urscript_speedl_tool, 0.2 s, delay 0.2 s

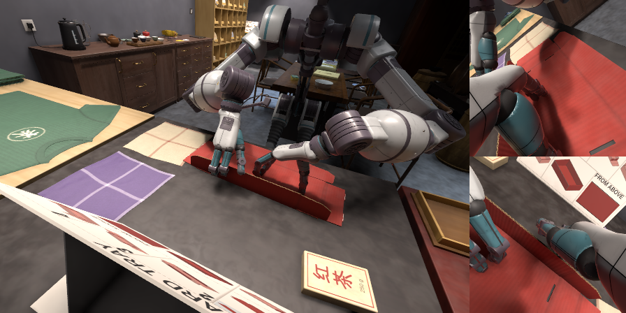R 16 412 560, 4 99 14, -32 14 -94, 0, tips 83 118 98, 32 102 129, 7 105 137. L 189 431 517, -4 100 -1, 89 3 -45, 119, tips 22 13 151, 30 -128 154, 6 -131 154. Base. Camera 1271, 5 56 83, 100 -10 0

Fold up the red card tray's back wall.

speedl(in_tool([0.003, -0.024, 0.008, 0.00, 0.00, 0.00]), a=5) # right
rq_move(255) # right
set_thumb([0.000, 0.000, 0.000]) # right
set_index([0.000, 0.000, 0.000]) # right
set_middle([0.000, 0.000, 0.000]) # right
speedl(in_tool([0.000, 0.000, 0.000, 0.00, 0.00, 0.00]), a=5) # left
rq_move(26) # left
set_thumb([0.000, 0.000, 0.000]) # left
set_index([0.000, 0.000, 0.000]) # left
set_middle([0.000, 0.000, 0.000]) # left
set_base([0.000, 0.000, 0.00])
